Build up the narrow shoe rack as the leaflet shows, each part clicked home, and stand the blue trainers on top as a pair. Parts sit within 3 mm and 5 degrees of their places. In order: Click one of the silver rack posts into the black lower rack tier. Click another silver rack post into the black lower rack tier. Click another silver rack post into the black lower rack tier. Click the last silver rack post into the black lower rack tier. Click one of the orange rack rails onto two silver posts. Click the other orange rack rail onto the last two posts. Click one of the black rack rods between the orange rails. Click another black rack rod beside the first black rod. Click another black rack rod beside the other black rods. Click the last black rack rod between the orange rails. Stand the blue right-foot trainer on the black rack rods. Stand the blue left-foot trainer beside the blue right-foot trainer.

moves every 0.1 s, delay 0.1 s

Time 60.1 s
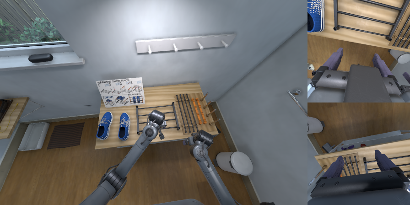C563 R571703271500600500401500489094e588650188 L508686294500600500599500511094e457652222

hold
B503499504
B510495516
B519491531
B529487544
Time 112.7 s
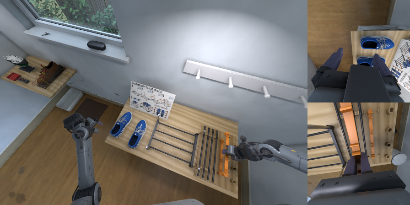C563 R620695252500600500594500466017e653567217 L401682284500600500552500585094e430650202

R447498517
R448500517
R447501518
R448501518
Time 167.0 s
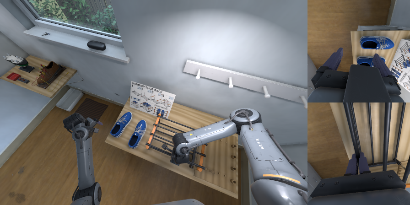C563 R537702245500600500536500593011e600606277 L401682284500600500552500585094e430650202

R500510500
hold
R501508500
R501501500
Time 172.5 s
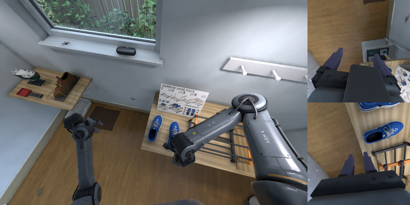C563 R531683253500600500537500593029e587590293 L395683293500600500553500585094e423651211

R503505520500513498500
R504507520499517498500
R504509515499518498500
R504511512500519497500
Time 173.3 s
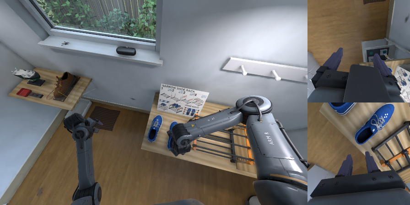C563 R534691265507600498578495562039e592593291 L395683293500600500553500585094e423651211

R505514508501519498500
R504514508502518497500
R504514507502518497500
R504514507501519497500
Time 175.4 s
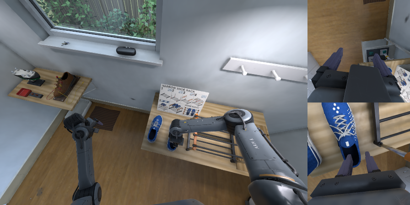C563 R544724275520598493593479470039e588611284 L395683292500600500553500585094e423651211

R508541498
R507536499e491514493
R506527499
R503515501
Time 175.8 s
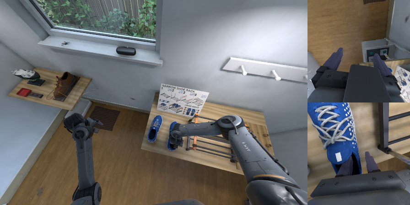C563 R547740274520598494593479471039e584617280 L395683293500600500553500585094e423650211

hold
hold
R500499500
R500500500500500500460
R500500500
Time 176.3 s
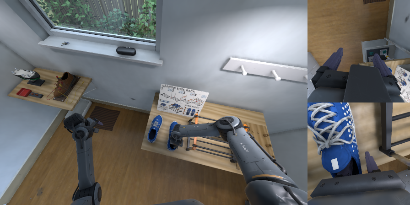C563 R547741274520598495593479471039e584618280 L395683292500600500553500585094e423651211

hold
hold
hold
hold
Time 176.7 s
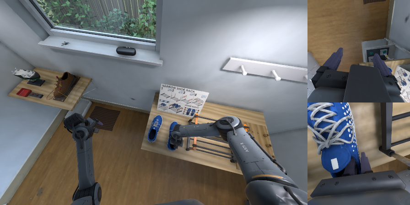C563 R547741274520598494593479471010e584618280 L395683293500600500553500585094e423651211

hold
hold
R499497500
R499483500
R500466501
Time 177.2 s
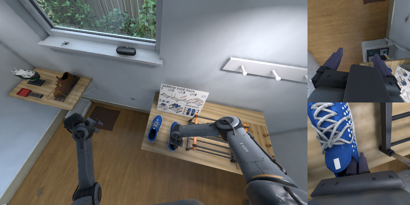C563 R547740274520598494593479471009e585617281 L395683292500600500553500585094e423651211

R501454502
R501449501
R500448500
R500449500e511473510
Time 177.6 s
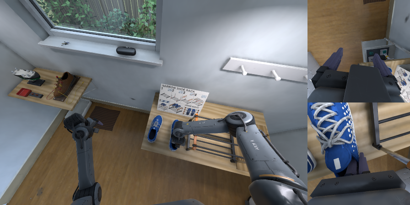C563 R547719274520598495593479471009e594606284 L395683292500600500553500585094e423651211

R501449500e506468513
R503449500e502458517
R510450499e508453513
R518453499e516454505
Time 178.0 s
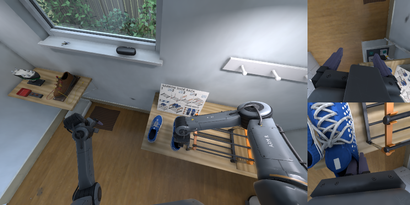C563 R549694274520598495593479471009e597589290 L395683293500600500553500585094e423651211

R529460496e527458495
R538470495e539468483
R545482494500499500500
R549492493
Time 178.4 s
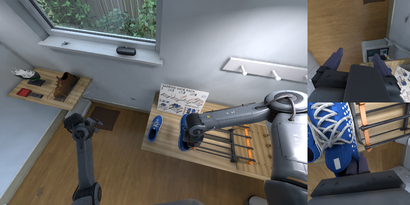C563 R565680272520598494594479472009e613575282 L395683293500600500553500585094e423651211

R550497493
R551500494
R552501494
R551501494
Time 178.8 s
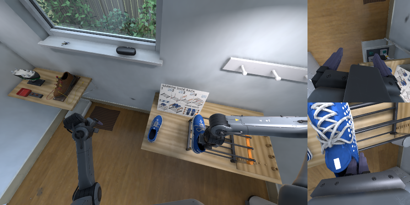C563 R585680269520598494594479472009e634572259 L395683293500600500553500585094e423651211

R550500494
R551500494
R552500494500499499500
R552500494e512498446
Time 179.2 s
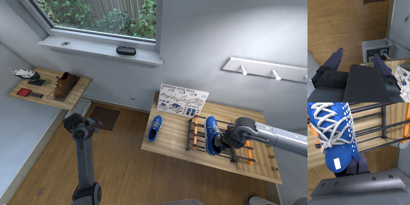C563 R610680266520598494594479473009e644572232 L395683292500600500553500585094e423651211

R551500494e507496451
R551500494501500500500e504494457
R550500494e501495463
R547500494e500496470
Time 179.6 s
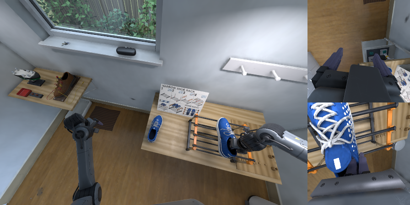C563 R630681263520598494594479473009e646571214 L395684292500600500553500585094e423651211

R538500496e499498479
R529500497
R515499498
hold
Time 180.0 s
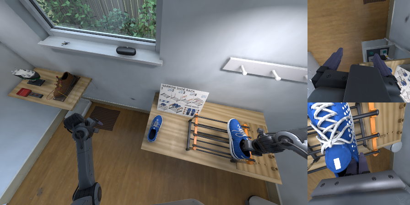C563 R646681261520598494594479473009e646570207 L395683292500600500553500585094e423651211

R500499501
hold
R500500501
R499506501501500500500
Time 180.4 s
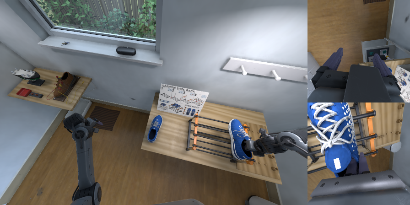C563 R646681261520598494594479473009e646569208 L395683292500600500553500585094e423651211

R499512501501500499500
R500512501
R500509501
R500506500
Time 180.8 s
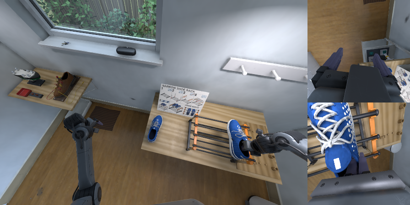C563 R646686262521598494594478473009e646570212 L395683293500600500553500585094e423651211

R500504500
hold
R500500500
hold
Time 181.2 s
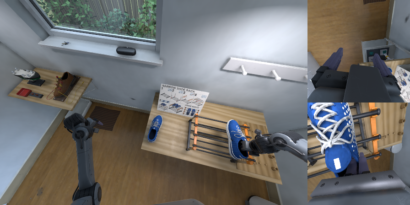C563 R646688261522597495594478473009e646570212 L395683292500600500553500585094e423651211

hold
R500500500500500500531
hold
hold
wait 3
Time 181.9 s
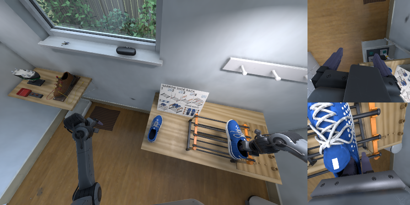C563 R646688261522597495594478473034e646570212 L395683293500600500553500585094e423651211

hold
hold
R498491501
R494474502
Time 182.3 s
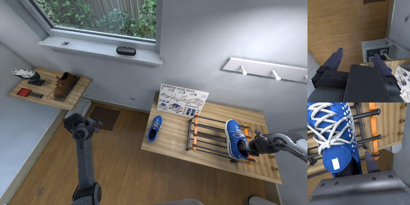C563 R645686262522598495594478473040e646570211 L395683293500600500553500585094e423651211

R486462503e499498483
R477460505e499500491
R465469508e501497509
R454483510500500501500
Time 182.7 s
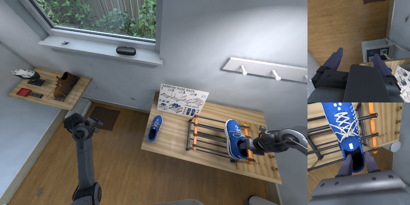C563 R635670264522598495594478473040e646568208 L395683292500600500553500585094e423650211

R447494511500500503500
R445499511500500504500
R446500511501500504500
R446500511501500505500
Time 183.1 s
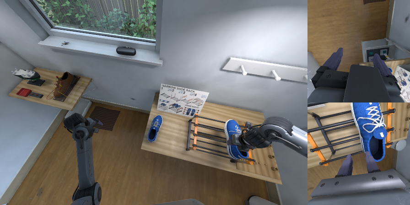C563 R612669269517598496595483473040e646570224 L395683293500600500553500585094e423651211

R445501511501500505500
R445501511501500505500
R446500511501500505500e484505549
R446500511501500505500e479503551
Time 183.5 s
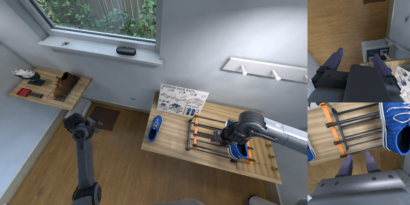C563 R584669274509600498596491472040e640573245 L395683292500600500553500585094e423651211

R447502512502500505500
R446505511501500505500
R446507511501501505500
R447509512501501505500
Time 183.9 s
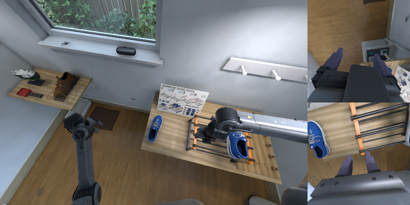C563 R563671279503600500596497472040e628576267 L395683293500600500553500585094e423651211

R448512511501500505500e463511538
R448515511502500505500
R450518511502500505500
R451521511501500505500
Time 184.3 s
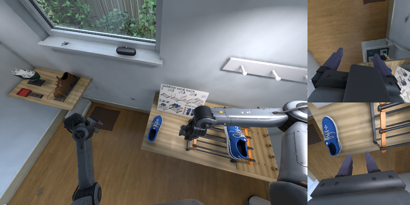C563 R540678284496600502596505472040e612582282 L395683293500600500553500585094e423651211

R452523511501500505500
R453525511502500505500
R454528510502500504500
R456531509502500504500
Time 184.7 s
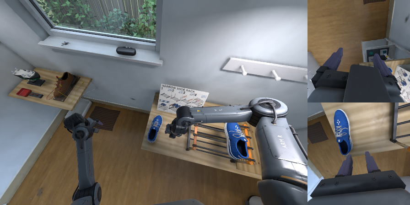C563 R517691289488599504595512472040e595593289 L395683293500600500553500585094e423651211

R458533509502500505500
R461535510501500505500
R463536509501500505500
R464537509502500504500
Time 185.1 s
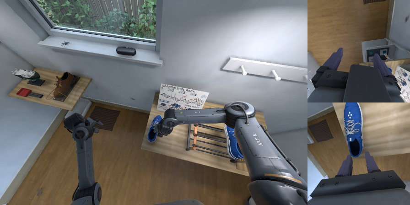C563 R501705293482598505594519472040e581604290 L395683293500600500553500585094e423651211

R469533507
R476527506
R485517505500500501500
R494507502
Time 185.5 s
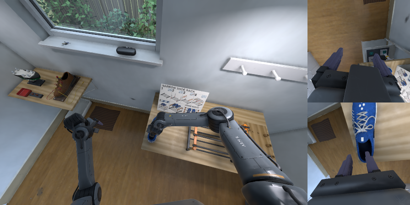C563 R490716296480598506594521472040e569611288 L395683292500600500553500585094e423651211

hold
hold
hold
hold
R497517502
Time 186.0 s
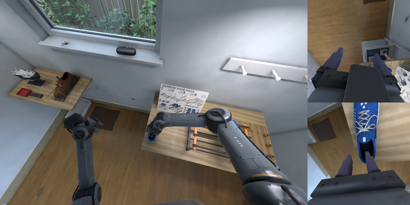C563 R490717296480598506594521472040e569612288 L395683293500600500553500585094e423651211

R494534503
R491541501
R492541502
R493535503501501500500
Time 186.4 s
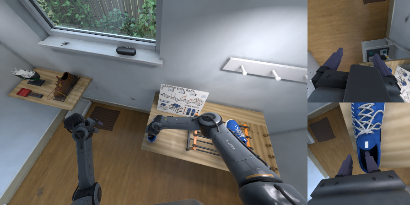C563 R486733297480598506594521472040e559620283 L395683293500600500553500585094e423651211

R495527502
R497515501
hold
hold
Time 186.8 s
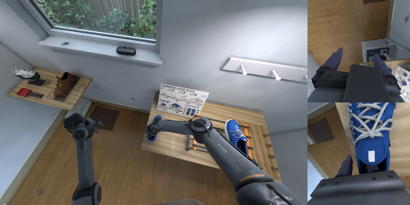C563 R485741297480598507593521471040e554624279 L395683293500600500553500585094e423651211

hold
R500500500500500500460
hold
hold
hold
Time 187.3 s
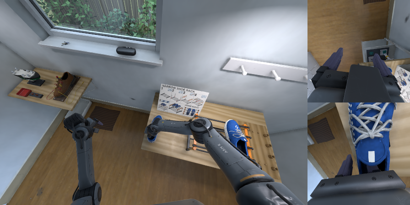C563 R485741298480598507593521471027e554624279 L395683293500600500553500585094e423651211

hold
hold
R501497500
R500482500e508489510
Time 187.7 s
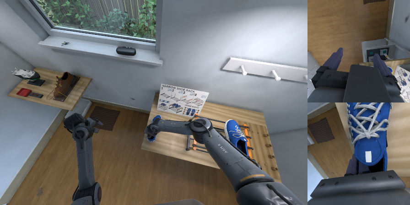C563 R485740297480598507593521471009e555623279 L395683292500600500553500585094e423651211

R500464501
R501451502
R501447501
R503446500500499500500
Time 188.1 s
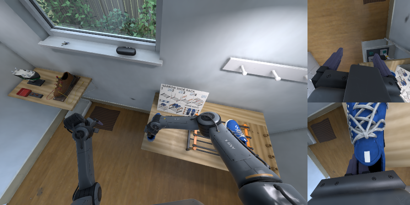C563 R485719297480598507593521471008e563614287 L395683292500600500553500585094e423651211

R506446499
R512447498500499499500e521472514
R517449497500498499500e523471512
R524452496e529473507
